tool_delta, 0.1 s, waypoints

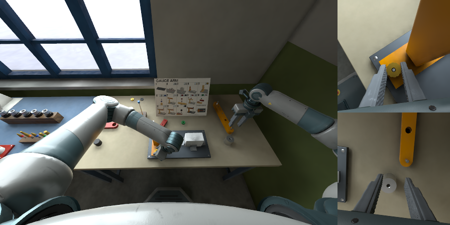R 419 595 400, 0 100 0, 100 0 2, 46. L -76 699 266, -38 91 18, 42 -1 91, 30. Base. Head 0 50. Camera 736, 0 77 64, 100 0 0

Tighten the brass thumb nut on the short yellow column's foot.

R500500500500500499500 L501501500482500541498 B500500500 E500500
